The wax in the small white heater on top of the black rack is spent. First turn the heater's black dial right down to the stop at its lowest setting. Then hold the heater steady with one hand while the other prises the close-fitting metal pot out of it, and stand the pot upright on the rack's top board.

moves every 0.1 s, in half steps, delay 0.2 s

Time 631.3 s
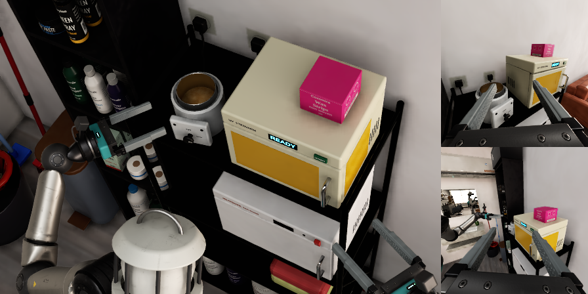C558 R524779374442507581581515556080e541824281 L426808463589507545545488412080e360834377

hold
L500502500501500501500
L501506501504498504497
L501512501508496510500
L501518501514494515500
L503524503518494522500
L506528503521492524495
L504530504523490526500
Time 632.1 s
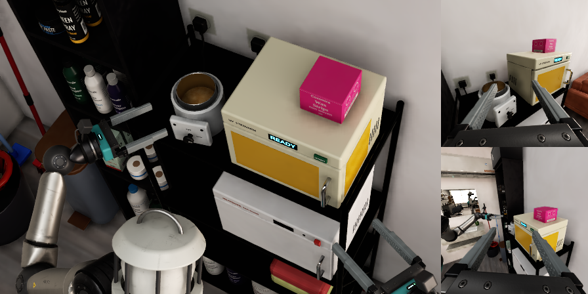C558 R524779374442507581581515556080e541824281 L426810463587510548548496412077e360834375

L504532504523490526497
L504532504523490526500
L504530504523490526497
L503530503523492526500
L503530503524492527497
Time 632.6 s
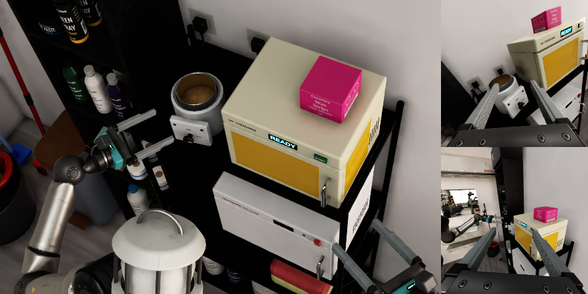C558 R524779374442507581581515556080e541824281 L427819464578519559553530421066e359835370

L504530504523490526500
L504528504523490526497
L502528504523490526500
L502528504523490526500
L503526503523490526500
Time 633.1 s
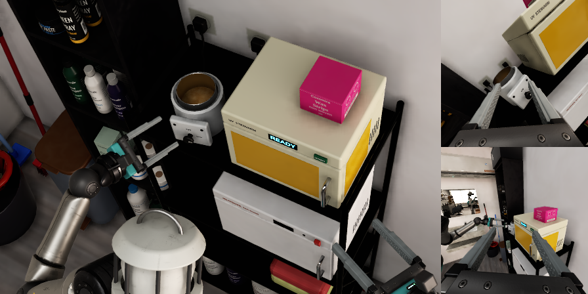C558 R524779374442507582581515556080e541824281 L428827465567523570548558435060e360838366

L503524503524490527495
L503522503524492527500
L501522501523492526497
L501522501523490526500e527524479
L503522503523490526497
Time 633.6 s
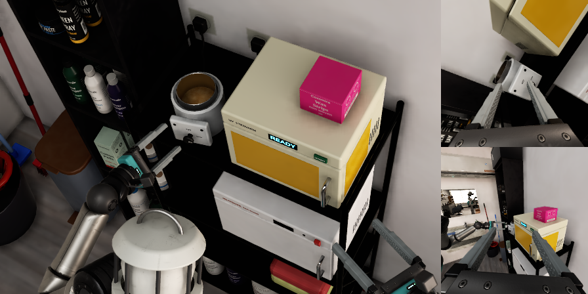C558 R524779374443507582581515556080e541824281 L429834466555521581536582455052e367844361

L504526501523490526500
L506532500523490526497
L507532498524490527500
L506528497524490527500
L506526497523490526500
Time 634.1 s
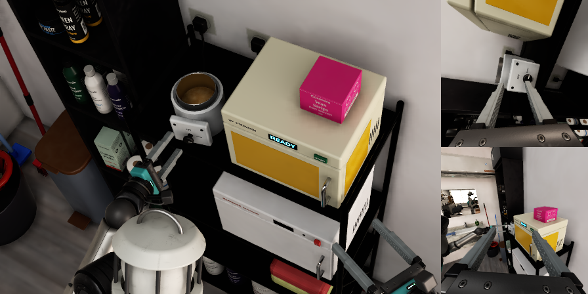C558 R524779374443507582581515556080e541824281 L430840466543515589520595475046e375850355

L504522496523492526496
L504520496521492524500
L504516496518492522500
L506512497512494516500
L504508498508496510500
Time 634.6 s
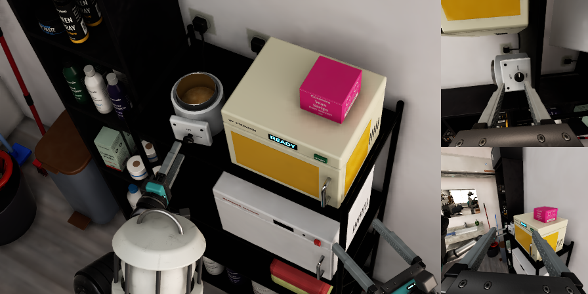C558 R524779374443507582581515556080e541824281 L432847465532503595495600499042e390856346

hold
L499502499501500501500
hold
hold
hold
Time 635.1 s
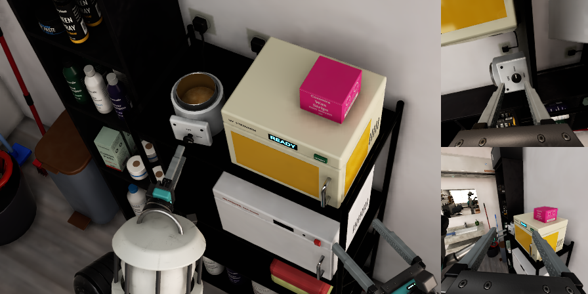C558 R524779374443507582581515556080e541824281 L432849465530500595488599504042e392857344

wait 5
L507500517
L514502532500498500500
L516502539
L515502535500500500497
L511500529500500500500
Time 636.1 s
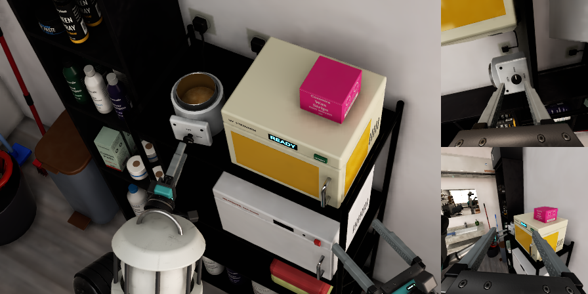C558 R524779373443507582581515556080e541824281 L433849468529500596488599504042e394858348

L507500525
L505500518
L505500510
hold
L500500500
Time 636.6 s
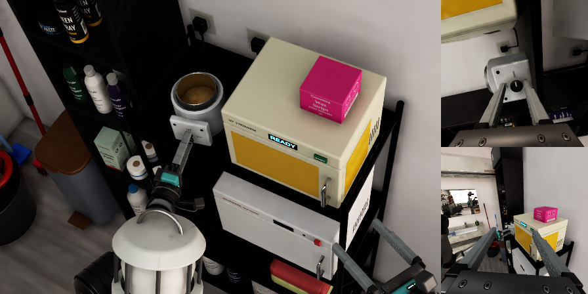C558 R524779374443507582581515556080e541824281 L436849476529500596488599504039e397859355

L500500500500500500486
hold
hold
hold
L500492500501500496500
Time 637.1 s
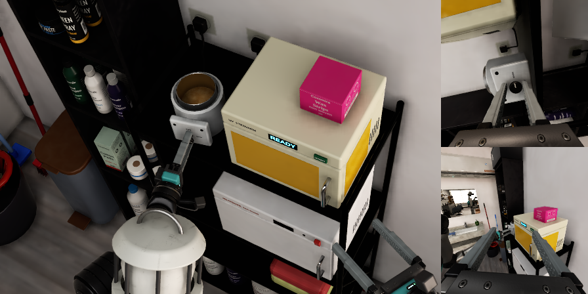C558 R524779374442507582581515556080e541824281 L436850476529501596488599503027e397859355

L500492500495500476500
L500494500489500455497
L500494500484500437500
L500496500479498427500
L501496499479498425500e524504495
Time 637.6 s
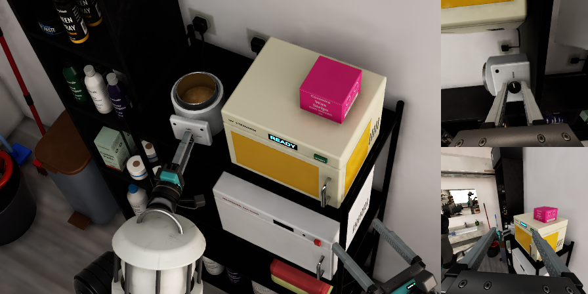C558 R524779374442507582581515556080e541824281 L436850477529501596505600498028e399860355

L501496499480498423500
L500496500479500422500
L500496500478500423500
L500498500478498423500
L501496499479498427500
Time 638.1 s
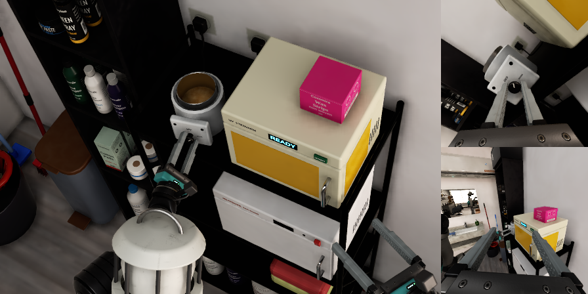C558 R524779374442507581581515556080e541824281 L436849477529500596573564478028e407861353

L501496499484498440500
L501496499489500455500
L500498500493500466500
L500498500495500476500
L501498499496500486500
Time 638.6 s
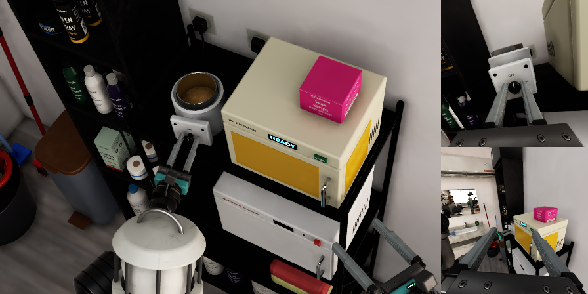C558 R524779374442507582581515556080e541824281 L436849476529500596595511471028e415861352

L501498499498500496514
hold
hold
hold
hold
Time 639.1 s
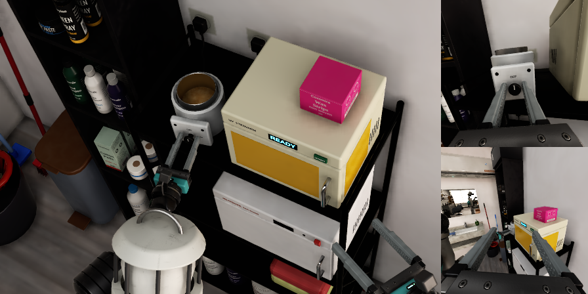C558 R524779373443507582581515556080e541824281 L436848476529500596596503471041e416861352

hold
L500502500
hold
hold
R493504507 L493500483
R484510518499502499493 L490498467
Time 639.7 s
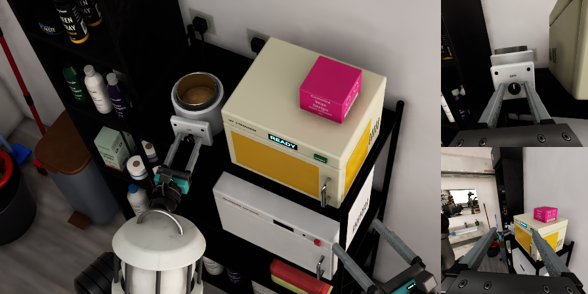C558 R524779374442507582581515556080e541824281 L436849476529500596596503471042e416861352

R471516533498504496500 L488490460497502500500e488496462
R457524548497504494487 L491478462494504503503e491496471
R447530562497504494500 L496462478488512508500
R439536571497506494493 L502448491482518511500
R435538576495506493500 L504438501478520512500
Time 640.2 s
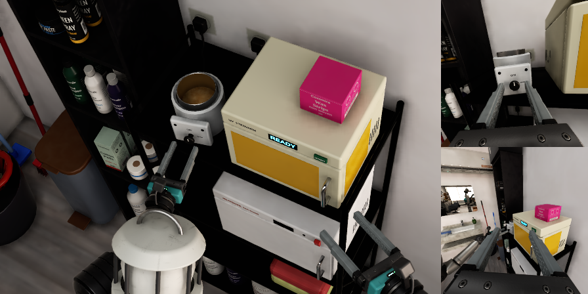C558 R517783382445510583583514554065e541824284 L434846468531504595595504469045e414860345

R433538574495506493492 L504436504475520513505
R432538576495506493500 L506438505477520514500e490492615
R432540576494506495492 L508442510477520514500e508480626
R435540576494506495500e477518582 L511450515477520514500e510466633
R435540576495508493493e469522585 L513460525475520515503e502454629
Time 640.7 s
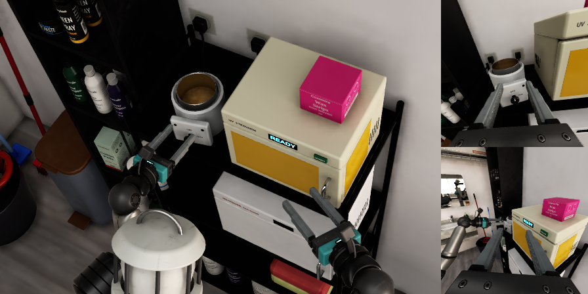C558 R497795404450517585587511549042e540827302 L436827469547529583586507449050e412859373

R432540576494508492500e462520584 L515468546474522514500e494440626
R435538576494506492492 L519476566475522513500e486428617
R436538574495506493500 L523490580478520512500e484426599
R434540573495506493492 L524500584479518514500
R434538573495506493500 L521502578482516511500
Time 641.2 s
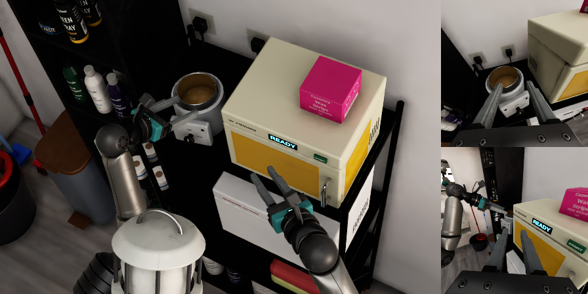C558 R481804423456524587590507544027e532831321 L440819481556551566575504434053e411847400

R436538574495506493492 L519504566486514509500
R434540573495506493500 L515504546492510506500
R434538573495506493495 L510504528494504503500
R436540571497508492500 L505502512499502501500
R439542571497508492495 L502502504
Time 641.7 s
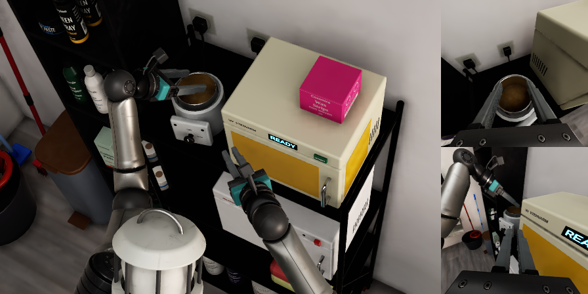C558 R461815445463531588593503538002e512833343 L444820498558564550566500425053e410827418

R447546565497506494500
R459548557497502497500e456482531
R477544541e484480521 L503500500
R491532525e496488510
R499520510
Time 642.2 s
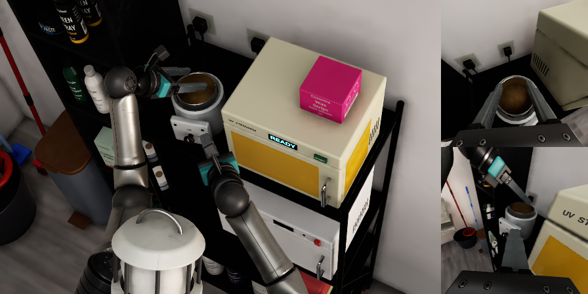C558 R448826461468535588594500534000e499830352 L444820499558564550565500424053e410827418

hold
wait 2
L500500500
L500502500500500500503
L500512503
L502524507
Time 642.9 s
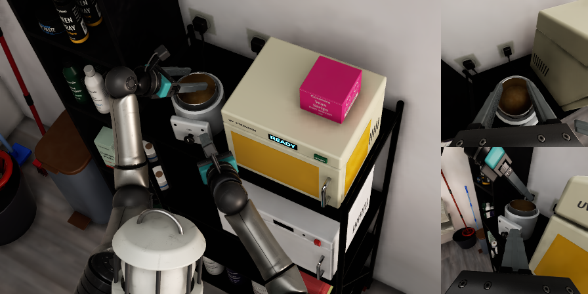C558 R447830463468534588594500534000e498828353 L445820499558564550565500424053e410827418

L502530507
L502528504
L500524503
L500522500
L500518500
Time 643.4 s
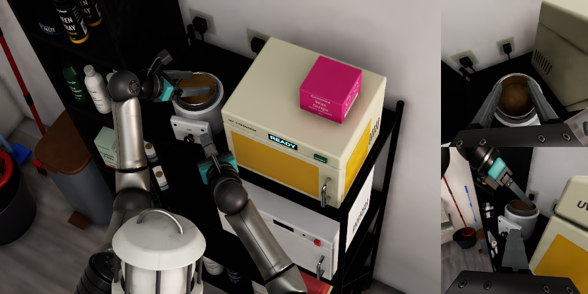C558 R447830463468534588594500534000e498828353 L445826500558564550565500424056e410830416

L500510500
hold
L500502500500500500524
L500500500
L500498500
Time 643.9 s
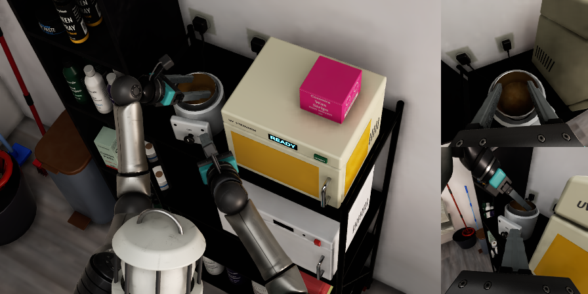C558 R447830463468534588594500534000e498828353 L445830500558564550565500424057e410831415

R499500501 L496496499
L496496496
L489496488
L485496478
L484496472
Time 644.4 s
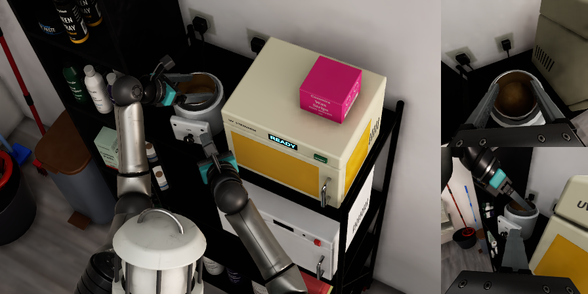C558 R447830463468534588594500534000e498828354 L446830500558564550565501424069e410831415

L487496472
L489496474
L490496478
L496496486
L501496496
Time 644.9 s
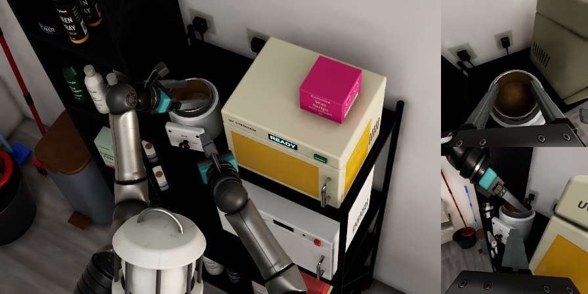C558 R447830464468535588594500534000e498828354 L442830495557564551566501425069e408835412

hold
L503496497
hold
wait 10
Re514486505
R501498499e527472508
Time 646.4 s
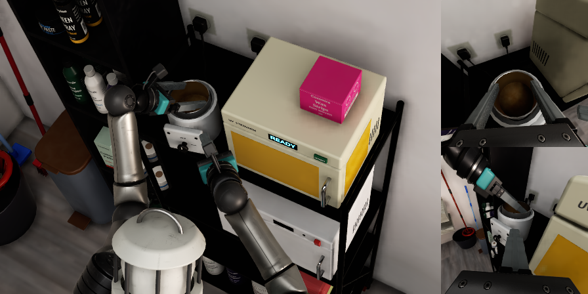C558 R447830463468534588594500534000e498828354 L442830494557564551566501425069e408835412

Re532464510
R499498501e527462511
R491502513e507466517
R484506523e483476519
R476506532e464482522
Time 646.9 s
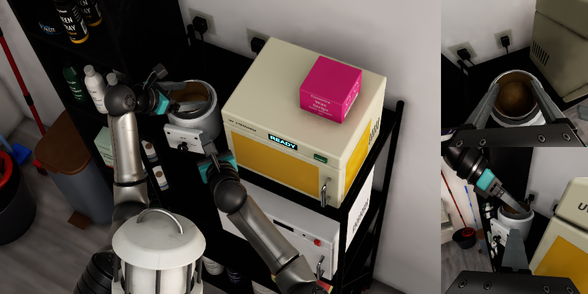C558 R447830465468535588594500534000e504820357 L442830494557564551566501425069e408835412

R475508534e459484522
R482510526e465490515
R489514515e475498507
R496518507e485502502
R499520501e492506500
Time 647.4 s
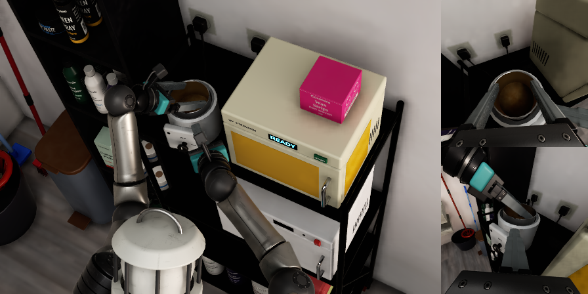C558 R441832472468535588594500534000e496816361 L442830494557564551566501425069e408835412

R500522500e494508497
R499520499e494508497
R501528499499502499500e493510496
R506534500
R508536500
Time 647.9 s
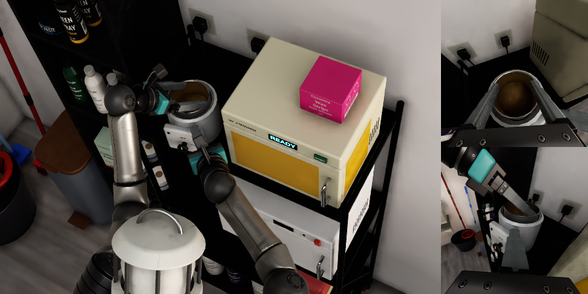C558 R440835473467532589594500535000e493817361 L442830494557564551566501425069e408835412

hold
hold
hold
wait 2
R514550499e500500500 L503486497
R514560499e499498501 L503476497
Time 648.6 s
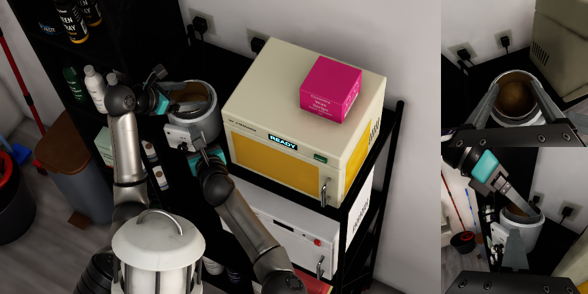C558 R439835473467530589594500535000e492819361 L442830494557564551566501425069e408835412

R517564499e497500500 L503462500
Re497502500 L504448501
L504438504
L503428506
L503424508
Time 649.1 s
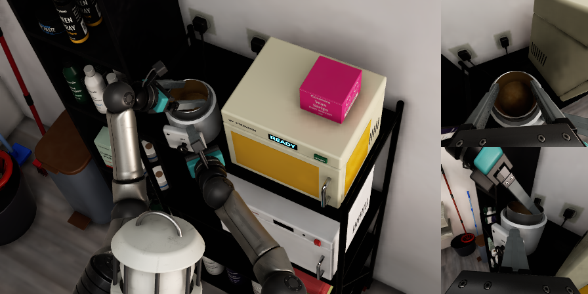C558 R438835473465527590593500536000e493819361 L442825493556566550565501424069e409831415

L503424508
L502424507
L502422507e497458521
L502424507
L500426508
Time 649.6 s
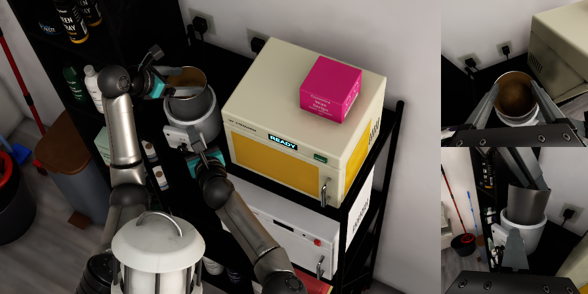C558 R438835473465527590593500536000e493819361 L442811493556567549565501424069e409822421

L500436508
L500446508
L499480504
hold
L498502509
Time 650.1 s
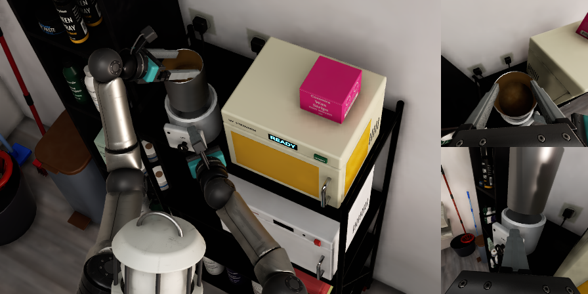C558 R438835473465526590593500536000e492819361 L442798493557565550565501424069e409814424

hold
hold
hold
hold
R525526499 L500502508
R529490494 L505502510
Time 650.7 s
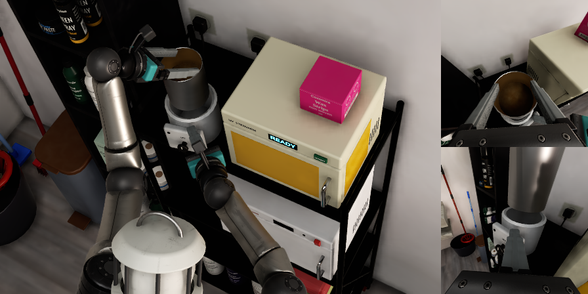C558 R438835473465527590593500536000e492819361 L442797493558564550565501424069e409814424

R523470483 L516500512
R515458465496500499510 L529496513
R525468436499500499507e564506474 L548494516
R534476418496500499535e577510462 L564496525
R542486411490500496500e580500459 L574500532
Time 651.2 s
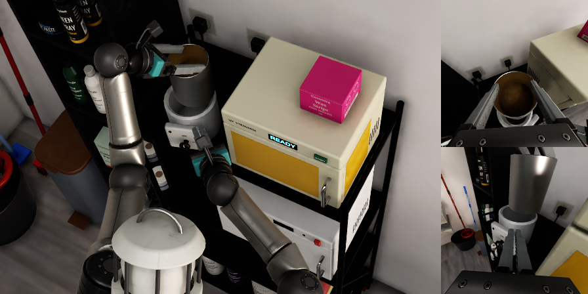C558 R444830467468534589594500534007e500816360 L446797496558564550565500424069e411813425

R543490410486500495540 L574500532
R542492409483500495540 L572502530
R539492414483500495540 L567512528
R531494436487500496540 L545540519
R521498459491500498539 L520566507
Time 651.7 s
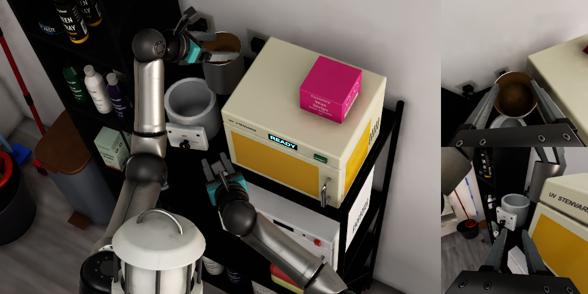C558 R456826441470546584594500533042e523815347 L468799506558564550565500424069e424806426

R509500481 L501580501
L497580500
L499578499e484548482
L500570497
L497556497
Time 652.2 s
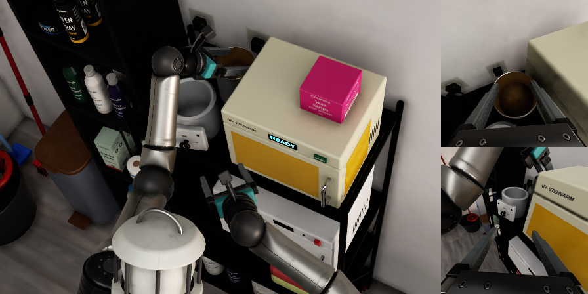C558 R459826435471550582594500533080e527814344 L471820507558564550565500424069e423819422

L500538497
L501524499
L500518497
L497516500
L499514499
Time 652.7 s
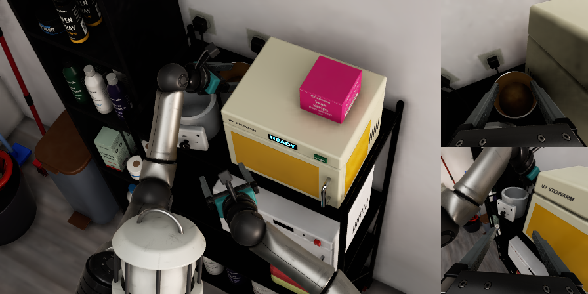C558 R459826435471550582594500533080e527814345 L471831507558564550565500424069e421825419

L499506499
L500504497
hold
hold
hold
hold
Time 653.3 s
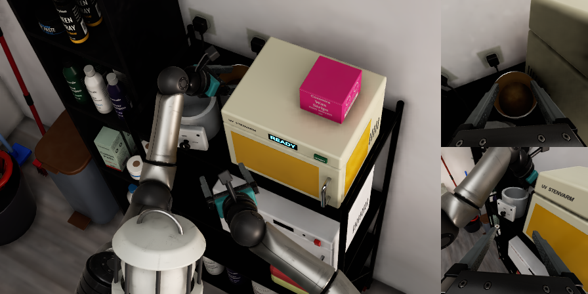C558 R459826435471550582594500533080e527814344 L471832507558564550565500424069e421825418

hold
L500502500500500500490
L500502500500500500490
L500504500501500501491
hold
hold
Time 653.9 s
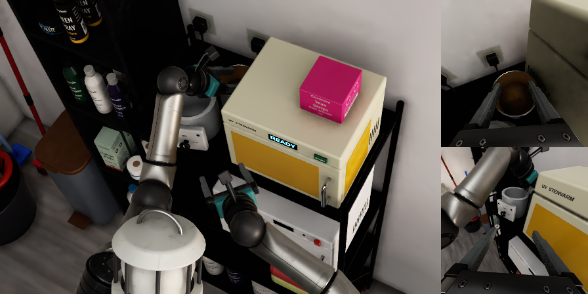C558 R459826435471550582594500533080e527814344 L470833507558564550565500424059e421825418

hold
L500494500
L500476500
L497458497
L485446489
L472440477500500500508
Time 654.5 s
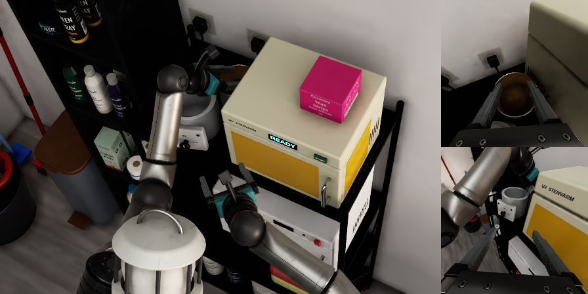C558 R459826435471550582594500533080e527814344 L470828506558564550565500424054e422824419

L454438461
L441442449499500499519
L438452447e462508498
L445464453499500501509
L460476467
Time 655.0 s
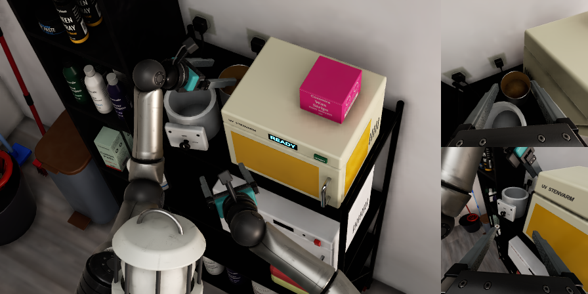C558 R459826435471550582594500534080e527814344 L458813496558564551566500425076e415824420

L476486479
L488494489
hold
hold
hold
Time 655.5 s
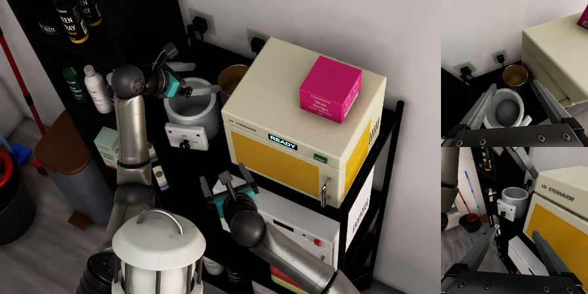C558 R459826435471550582594500533080e527814344 L452809490557564550566500425080e412824420

hold
hold
hold
hold
hold
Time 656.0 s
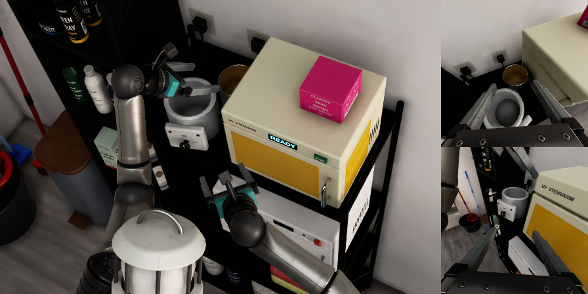C558 R459826435471550582594500533080e527814344 L452809490557565550566500425080e412824420

hold
hold
hold
hold
hold
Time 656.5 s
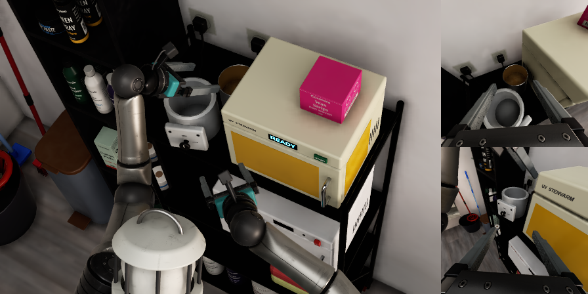C558 R459826435471550582594500534080e527814344 L452809490557565550566500425080e412824420

done
